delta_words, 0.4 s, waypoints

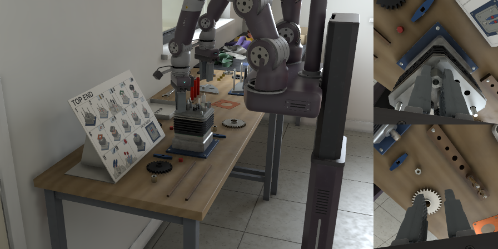R 82 474 1748, 0 100 0, -64 0 76, 27. L -21 523 1514, 0 100 0, -28 0 96, 16. Base. Camera 694, 0 36 93, 100 0 0

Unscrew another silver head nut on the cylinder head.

R up 1 L up 1 away 1 tipnear 1 ccw 48 close 4 B501500500
